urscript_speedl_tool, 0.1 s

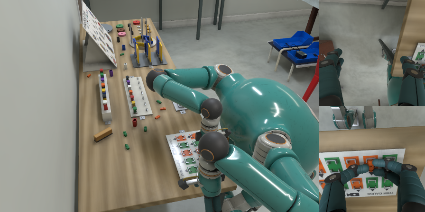R 171 825 739, 0 100 -1, 22 -1 -98, 7, tips 0 -14 130, 12 9 131, -12 9 131. L 128 726 474, 1 100 0, -20 0 98, 126, tips 0 75 145, 12 -74 147, -12 -74 147. Base. Camera 1640, 0 61 79, 100 0 0

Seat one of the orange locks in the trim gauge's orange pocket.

speedl(in_tool([0.000, 0.000, 0.000, 0.00, 0.00, 0.00]), a=5) # right
rq_move(232) # right
set_thumb([0.000, -0.016, -0.001]) # right
set_index([0.000, 0.015, 0.001]) # right
set_middle([0.000, 0.015, 0.000]) # right
speedl(in_tool([0.000, 0.000, 0.000, 0.00, 0.00, 0.00]), a=5) # left
rq_move(0) # left
set_thumb([0.000, 0.000, 0.000]) # left
set_index([0.000, 0.000, 0.000]) # left
set_middle([0.000, 0.000, 0.000]) # left
set_base([0.000, 0.000, 0.00])
